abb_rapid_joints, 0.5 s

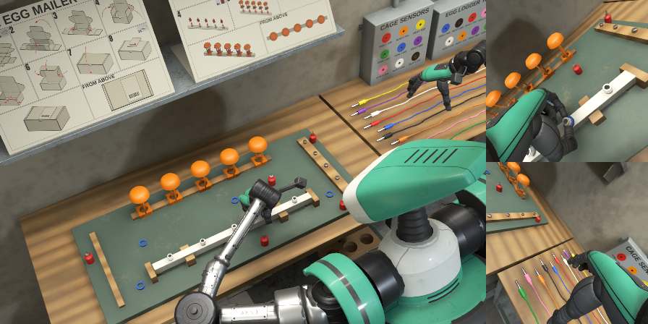R joints 117 92 -70 104 103 -81 -8, 496 -420 183, 1 1 -100, 93 38 1, 96, tips 15 -12 123, 21 106 124, 4 106 125, -13 107 122, -28 104 102. L joints 92 64 -64 130 65 -81 54, 501 156 52, -6 -3 -100, -98 18 5, 8, tips 18 -30 107, 18 -62 108, 6 -45 63, -10 -43 56, -22 -42 51. Torso joints 109. Base. Camera -400 635 1306, 63 -31 -71, -51 -86 -9
T_ROB_R: MoveAbsJ [116.8,91.9,-69.6,103.9,102.6,-80.7,-7.6], vmax, fine, tool0;
T_ROB_R: g_MoveTo 96.0;
T_ROB_R: Set_thumb [15.0,-12.1,123.0];
T_ROB_R: Set_index [21.1,105.7,124.2];
T_ROB_R: Set_middle [4.0,106.4,125.3];
T_ROB_R: Set_ring [-12.5,106.7,121.6];
T_ROB_R: Set_little [-28.2,104.4,102.2];
T_ROB_L: MoveAbsJ [92.2,63.8,-64.2,130.2,65.3,-81.4,54.4], vmax, fine, tool0;
T_ROB_L: g_MoveTo 8.0;
T_ROB_L: Set_thumb [17.7,-30.4,106.8];
T_ROB_L: Set_index [18.0,-62.1,107.7];
T_ROB_L: Set_middle [6.3,-44.8,63.2];
T_ROB_L: Set_ring [-10.3,-43.1,55.7];
T_ROB_L: Set_little [-21.6,-41.5,50.8];
Set_torso [109.3];
Set_base [0.0,0.0,0.0];

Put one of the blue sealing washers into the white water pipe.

T_ROB_R: Set_thumb [14.9,-12.0,123.1];
T_ROB_R: Set_index [21.1,105.6,124.2];
T_ROB_R: Set_ring [-12.6,106.7,121.6];
T_ROB_R: Set_little [-28.2,104.3,102.2];
T_ROB_L: MoveAbsJ [92.5,63.8,-63.8,130.2,65.9,-81.8,54.2], vmax, fine, tool0;
T_ROB_L: g_MoveTo 12.8;
T_ROB_L: Set_thumb [17.2,-26.0,106.7];
T_ROB_L: Set_index [17.5,-66.5,107.7];
T_ROB_L: Set_middle [6.3,-44.3,64.6];
T_ROB_L: Set_ring [-10.5,-42.2,56.6];
T_ROB_L: Set_little [-21.1,-41.5,50.7];
